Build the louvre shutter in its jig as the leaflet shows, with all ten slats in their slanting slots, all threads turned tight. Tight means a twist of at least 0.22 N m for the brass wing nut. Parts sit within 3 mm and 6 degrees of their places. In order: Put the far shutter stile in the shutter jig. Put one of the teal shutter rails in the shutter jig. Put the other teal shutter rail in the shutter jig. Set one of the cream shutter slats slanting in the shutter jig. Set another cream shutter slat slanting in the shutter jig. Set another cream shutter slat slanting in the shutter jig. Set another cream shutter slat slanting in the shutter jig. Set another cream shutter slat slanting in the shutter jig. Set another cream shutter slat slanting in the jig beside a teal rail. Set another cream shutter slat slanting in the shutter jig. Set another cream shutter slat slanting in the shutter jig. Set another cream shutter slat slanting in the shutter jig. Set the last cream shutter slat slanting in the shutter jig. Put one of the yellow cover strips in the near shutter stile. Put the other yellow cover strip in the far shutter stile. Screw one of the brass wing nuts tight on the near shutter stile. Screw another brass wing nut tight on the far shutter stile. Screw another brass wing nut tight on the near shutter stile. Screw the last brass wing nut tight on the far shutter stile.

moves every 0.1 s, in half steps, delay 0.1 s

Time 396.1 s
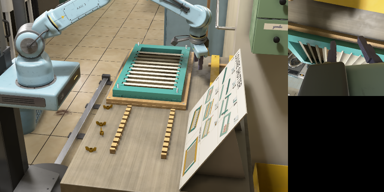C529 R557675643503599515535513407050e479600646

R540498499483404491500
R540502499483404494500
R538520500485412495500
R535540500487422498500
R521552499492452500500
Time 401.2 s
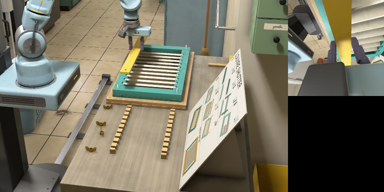C529 R485667656502600498598498483035e429556651

R486544505
R499532501
hold
R499500499
hold
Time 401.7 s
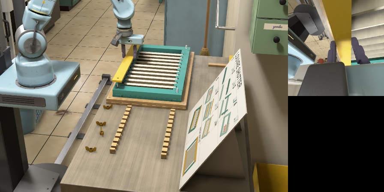C529 R481675657501600498598498483035e433557653

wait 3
R500502500
R501506499
R502508496
R500510497
R500510500
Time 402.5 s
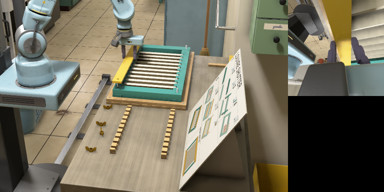C529 R481676657501600498598498483035e434558653

R500508500
R500506500
R500504500
R500506500
R500508500
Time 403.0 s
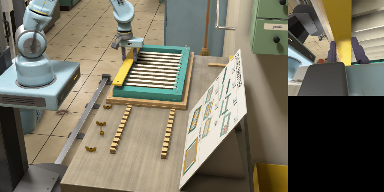C529 R481678657501600498598498483035e436559653

R499510501503500500500
R499508499
R499506499504500499500
R500508500
R501510499
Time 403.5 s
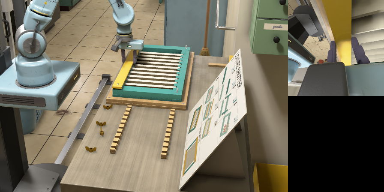C529 R481681657502600500598498483035e438560652

R503508500
hold
hold
hold
hold
R500502500500500500510
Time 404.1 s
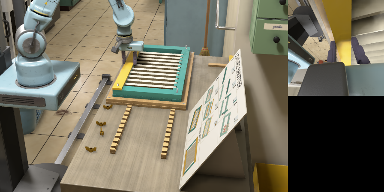C529 R481682657502600500598498483035e439560652

hold
hold
hold
R500496500
R497484500
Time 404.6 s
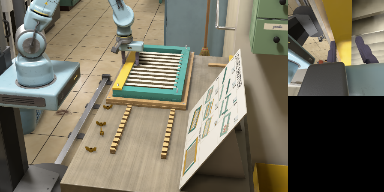C529 R481682657502600500598498483045e438560652

R501472499500500500505
R524470497499500496500
R554476494499500490500e498502507
R585490489498502486500e525516509
R612500486495502483500e546528509
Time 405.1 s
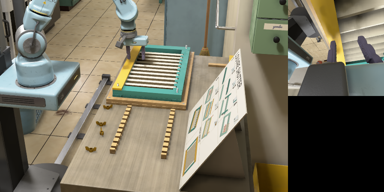C529 R492676655508600499598492482050e438560652

R625506482495502480500e558536509
R624506484497502479500
R627504484495502477500
R628506482495502477500
R627504484495502477500
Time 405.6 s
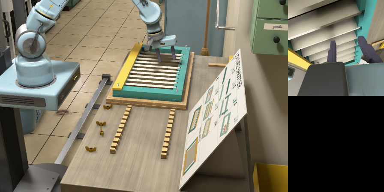C529 R526677651527596494594472481050e453571654

R625504482497502479500
R624504484497500479500
R627506484495500477500
R627504484495502477500
R624504484497502479500
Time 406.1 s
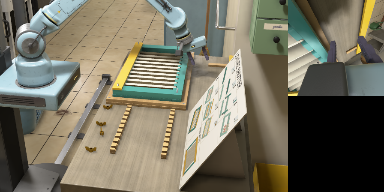C529 R561679646545589490587454482050e469588654

R625504482497502479500
R622506482497502479500e555594501
R607508486495502480500e548594499
R592512491498500483500e543596490
R568522491499500487500e534584487
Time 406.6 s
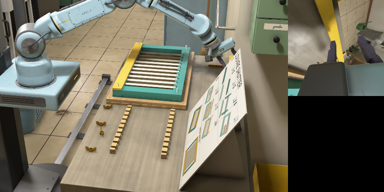C529 R591681642559580487578439483050e484613652

R540534493
R516526496
hold
hold
hold
